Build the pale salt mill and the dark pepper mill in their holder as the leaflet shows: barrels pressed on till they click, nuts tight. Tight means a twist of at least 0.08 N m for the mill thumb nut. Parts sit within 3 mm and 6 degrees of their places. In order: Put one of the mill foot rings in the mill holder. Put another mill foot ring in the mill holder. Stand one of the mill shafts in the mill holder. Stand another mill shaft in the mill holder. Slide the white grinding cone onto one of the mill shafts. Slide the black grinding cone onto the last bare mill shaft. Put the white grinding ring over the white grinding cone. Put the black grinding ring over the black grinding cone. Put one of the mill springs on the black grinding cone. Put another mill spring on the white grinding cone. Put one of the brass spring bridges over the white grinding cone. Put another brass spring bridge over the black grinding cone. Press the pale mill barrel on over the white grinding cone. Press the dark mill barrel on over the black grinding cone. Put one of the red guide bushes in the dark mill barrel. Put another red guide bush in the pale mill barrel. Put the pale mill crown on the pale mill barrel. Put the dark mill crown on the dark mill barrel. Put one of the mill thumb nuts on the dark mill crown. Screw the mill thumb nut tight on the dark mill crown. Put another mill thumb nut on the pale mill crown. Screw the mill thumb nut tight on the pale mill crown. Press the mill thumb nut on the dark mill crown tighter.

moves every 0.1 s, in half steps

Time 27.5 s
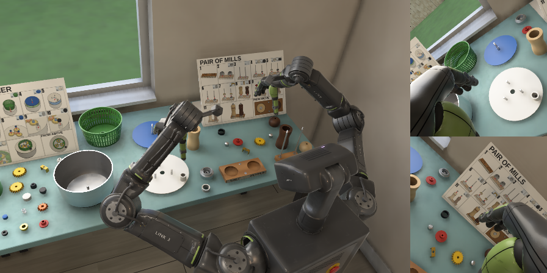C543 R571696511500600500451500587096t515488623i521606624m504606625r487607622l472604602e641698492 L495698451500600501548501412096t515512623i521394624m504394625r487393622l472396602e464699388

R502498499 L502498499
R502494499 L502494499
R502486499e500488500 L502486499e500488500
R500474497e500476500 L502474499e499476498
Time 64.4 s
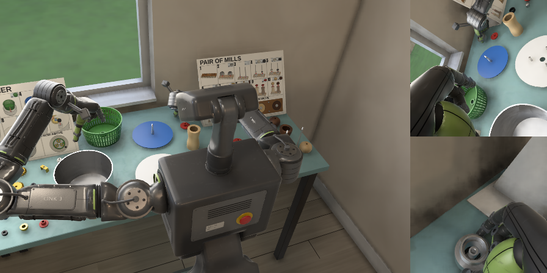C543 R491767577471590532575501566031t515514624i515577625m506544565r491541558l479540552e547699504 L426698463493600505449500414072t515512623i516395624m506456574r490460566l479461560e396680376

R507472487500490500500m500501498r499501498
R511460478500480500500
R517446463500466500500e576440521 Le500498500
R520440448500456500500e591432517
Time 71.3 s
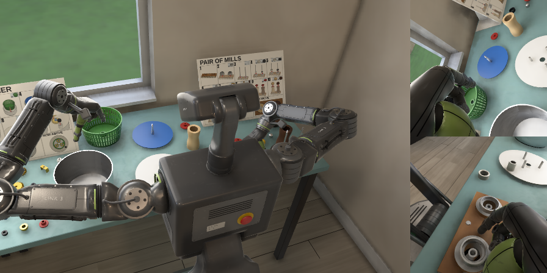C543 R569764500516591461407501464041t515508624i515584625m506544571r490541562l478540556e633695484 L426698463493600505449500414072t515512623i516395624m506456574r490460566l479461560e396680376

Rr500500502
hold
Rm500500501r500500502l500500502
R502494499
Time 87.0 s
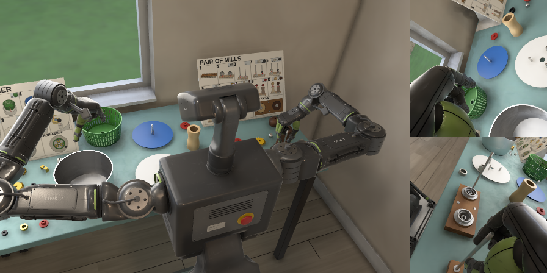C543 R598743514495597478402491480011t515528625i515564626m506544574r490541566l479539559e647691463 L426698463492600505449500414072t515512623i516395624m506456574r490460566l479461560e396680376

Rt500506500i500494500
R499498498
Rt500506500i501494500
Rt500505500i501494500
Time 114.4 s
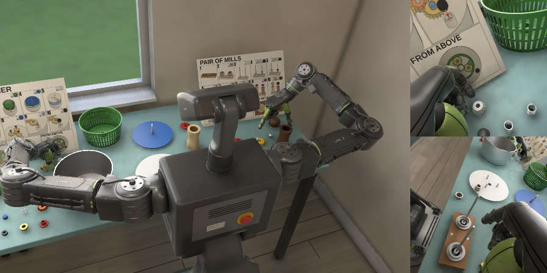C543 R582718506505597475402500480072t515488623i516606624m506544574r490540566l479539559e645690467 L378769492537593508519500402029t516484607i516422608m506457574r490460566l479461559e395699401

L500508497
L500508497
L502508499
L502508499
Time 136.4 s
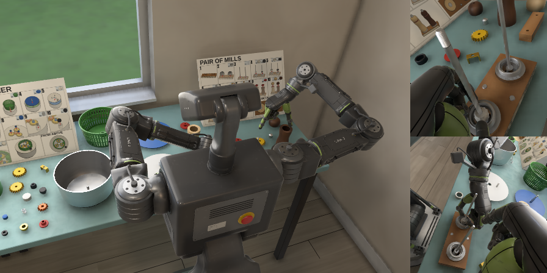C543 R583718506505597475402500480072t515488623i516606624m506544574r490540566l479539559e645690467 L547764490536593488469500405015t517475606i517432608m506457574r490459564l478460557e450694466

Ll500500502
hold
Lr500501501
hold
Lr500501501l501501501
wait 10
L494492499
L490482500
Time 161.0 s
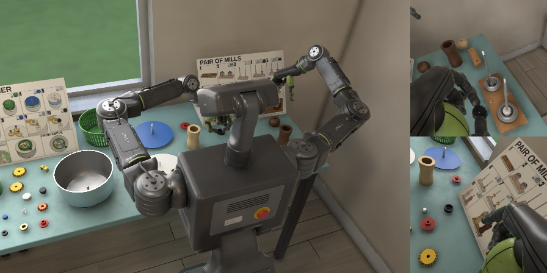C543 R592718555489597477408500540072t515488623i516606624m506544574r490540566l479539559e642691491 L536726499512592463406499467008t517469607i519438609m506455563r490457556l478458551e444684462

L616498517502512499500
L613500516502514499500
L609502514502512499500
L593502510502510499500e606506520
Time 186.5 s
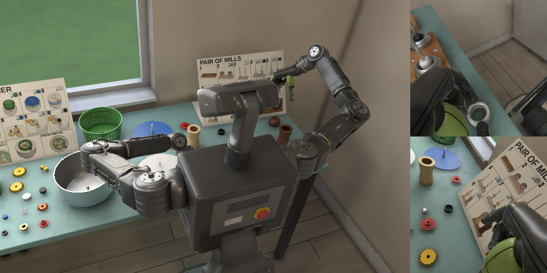C543 R592718555489597477408499540072t515488623i516606624m506544574r490540566l479539559e642691491 L523771468509590458402500479016t518476606i517433608m506456566r490459559l479459554e431715448

Lt499497499i501506498m500499499r499499499l500499499
L500500497t499496499m500499498r499499498l500499498
Lt499495498i501507497r500499498
Lm500500498r500499498
Ll500500499
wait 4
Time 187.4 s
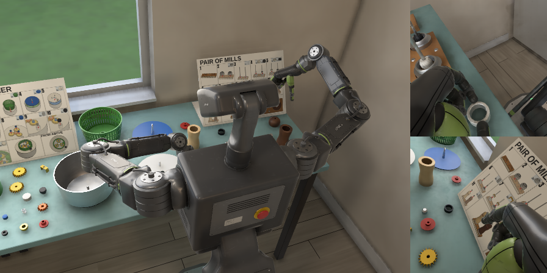C543 R592718555489597477408499540072t515488623i516606624m506544574r490540566l479539559e642691491 L523771468509590458402500479016t518475607i517433608m506455563r490457556l478458551e431715448

L500494497
L502484499
L505466503e502476512
L512446508t499498499i501504499
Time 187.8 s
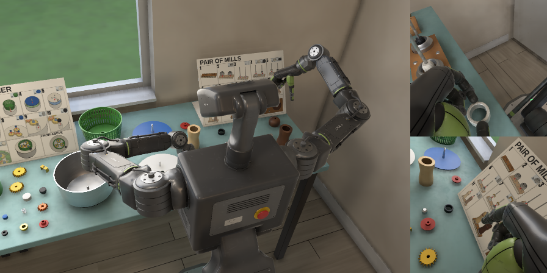C543 R592718555489597477408499540072t515488623i516606624m506544574r490540566l479539559e642691491 L524768469509590458402500479016t518475607i517433608m506455563r490457556l478458551e431713449

L521426516m500500501r500500501l501500501
L529410523m500500502r500501502l501501502
L534398526m500500503
L540392530r500501502e537444539
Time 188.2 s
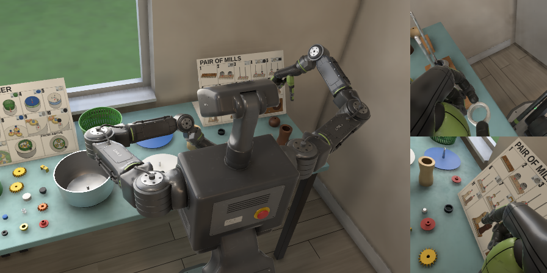C543 R592718555489597477408499540072t515488623i516606624m506544574r490540566l479539559e642691491 L530749474509590458402500480016t517475607i518433608m506455565r490458558l478459553e435704455

L541394531e541440539
L542400533e547446536
L547416536e559456537
L551436541e563466537
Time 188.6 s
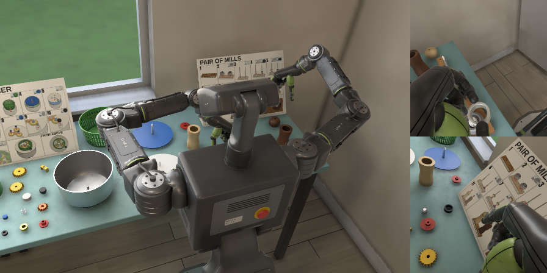C543 R592718555489597477408499540072t515488623i516606624m506544574r490540566l479539559e642690491 L539729482508590458402500480016t517475607i518433608m506455566r490459559l479459553e445693463

L549462538e564482531
L541486531e554492523
L526500520
L514504511
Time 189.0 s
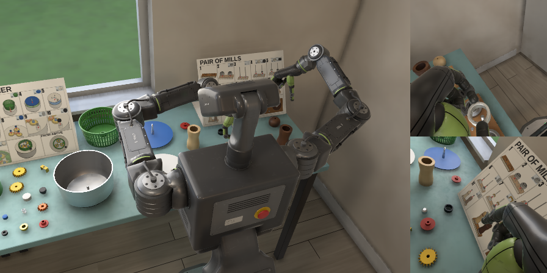C543 R592718555489597477408499540072t515488623i516606624m506544574r490540566l479539559e642691491 L548724489508590457402499480016t517475607i518433608m506455566r490459559l479459553e455690468

L505504503t499498498
hold
Lr500499499
Lt500499499
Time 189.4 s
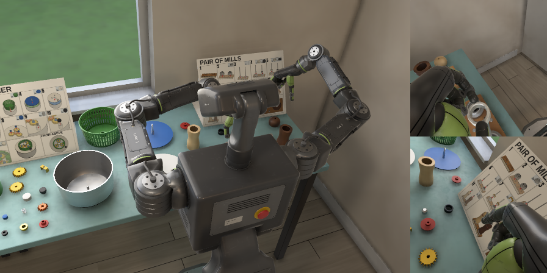C543 R592718555489597477408499540072t515488623i516606624m506544574r490540566l479539559e642690491 L549725490509590458402500480016t517475607i518433608m506455566r490458559l479459553e456690469

hold
Lr500500501
Ll500500501
hold
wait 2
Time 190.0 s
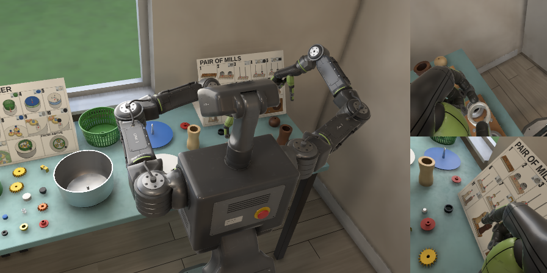C543 R592718555489597477408499540072t515488623i516606624m506544574r490540566l479539559e642691491 L549725490509590458402500480016t517475607i518433608m506455566r490458559l478459554e456690469

hold
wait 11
L497510497
L497528497
L496552495
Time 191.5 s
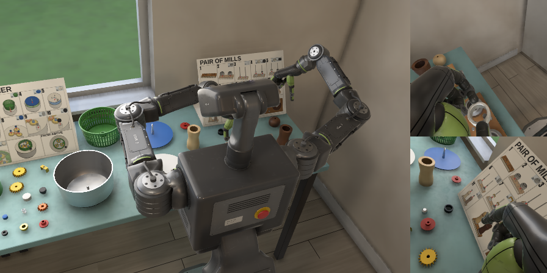C543 R592718555489597477408499540072t515488623i516606624m506544574r490540566l479539559e642691491 L549729490509590458402500480016t517475607i518433608m506455566r490458559l478459554e456692469

L495572494
L496582495e499542496
L496586495e506542498
L497584497e507544497
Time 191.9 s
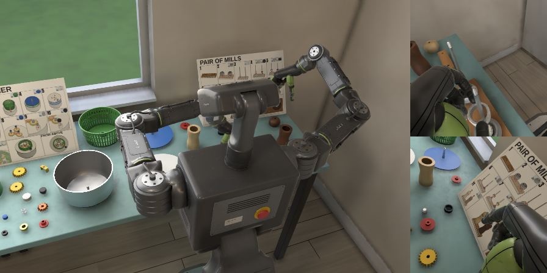C543 R592718555489597477408499540072t515488623i516606624m506544574r490540566l479539559e642691491 L548748490509590457402500480016t517475607i518433608m506455566r490458559l478459554e456701468

L499578496
L499556496
L497538497
L497516497t500498499
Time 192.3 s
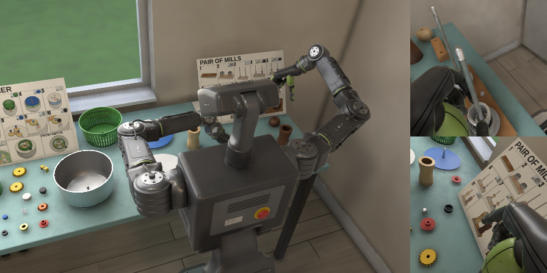C543 R592718555489597477408499540072t515488623i516606624m506544574r490540566l479539559e642691491 L548759489509590457402500480016t517475607i518433608m506455566r490458559l478459554e457709466

hold
Ll501500499
hold
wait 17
L500500497
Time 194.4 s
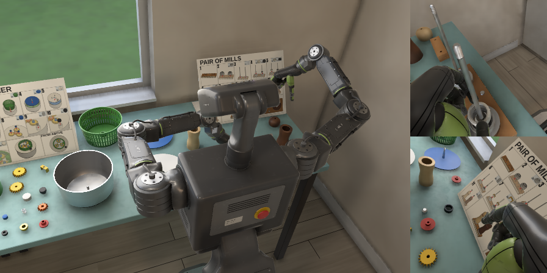C543 R592718555489597477408499540072t515488623i516606624m506544574r490540566l479539559e642691491 L548759489509590458402500479016t517475607i518433608m506455566r490458559l479459553e457710466

L499504496
L497508497
L499510498
L499510498
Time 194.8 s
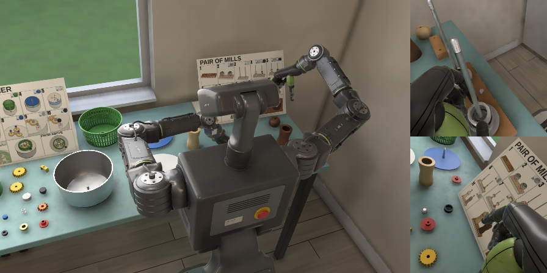C543 R592718555489597477408499540072t515488623i516606624m506544574r490540566l479539559e642691491 L548761489509590458402500479016t517475607i518433608m506455566r490458559l479459553e457711466

L500508497
L499508498
L499508498
L500496497t500497498i500505498r500500499
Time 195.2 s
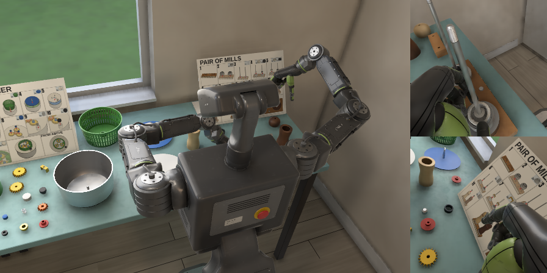C543 R592717555489597477408499540072t515488623i516606624m506544574r490540566l479539559e642691491 L548763489509590458402500479016t518476607i518433608m506455566r490458559l479459553e457712466

L500492497m500500499r500500498
Ll500499499
Lm500500498
hold
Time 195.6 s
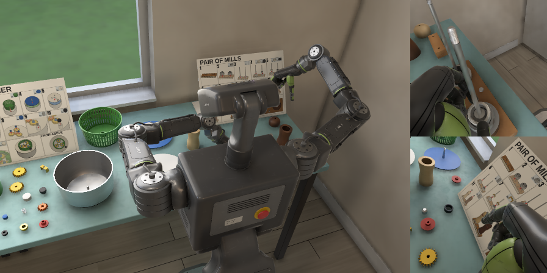C543 R592718555489597477408499540072t515488623i516606624m506544574r490540566l479539559e642691491 L548763489509590458402500479016t518475607i517433608m506455565r490458558l479459552e457712466

hold
Lt499498499i501504499
Lm500500501r500500501l500501501
Lm500500502
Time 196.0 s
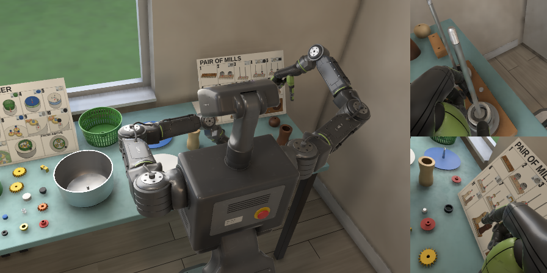C543 R592718555489597477408499540072t515488623i516606624m506544574r490540566l479539559e642691491 L548762489509590458402500479016t518475607i518433608m506455565r490458558l478459553e457712466

Lt499498498
hold
hold
hold
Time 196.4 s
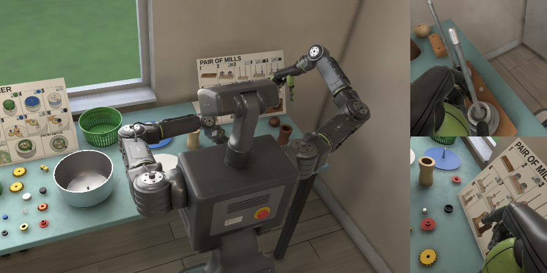C543 R592718555489597477408499540072t515488623i516606624m506544574r490540566l479539559e642691491 L548762489509590458402500479016t518475607i518433608m506455566r490458559l478460553e457712466

hold
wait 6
L499496498
L499494498
L499494498
